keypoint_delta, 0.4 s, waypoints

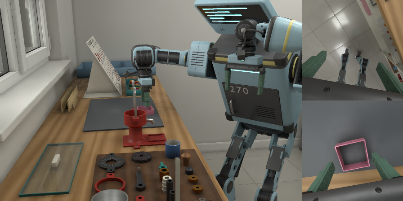R -36 414 1423, 0 100 0, -20 0 98, 82. L 325 277 1097, 0 100 0, -78 0 63, 110. Base. Camera 1328, -1 28 96, 100 2 0

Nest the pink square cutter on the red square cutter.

R499528501 B500500500
